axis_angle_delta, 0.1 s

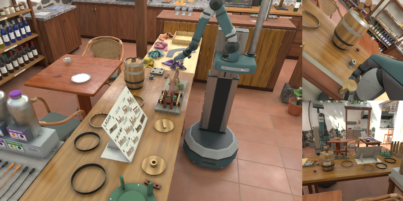R 44 -410 176, 0 0 -100, -8 -100 0, 14, tips 12 26 124, 17 66 125, 6 44 70. Base. Camera 1801 -206 1049, -79 -20 -57, -25 97 0

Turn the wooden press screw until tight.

position: -0.3 0.1 0.0; rotation: 0.10 0.05 -0.99 0.3; gripper: 2.0; thumb: 0.3 -0.5 0.0; index: -0.2 0.6 0.0; middle: 0.0 0.0 -0.1
base: 0.0 0.0 0.0
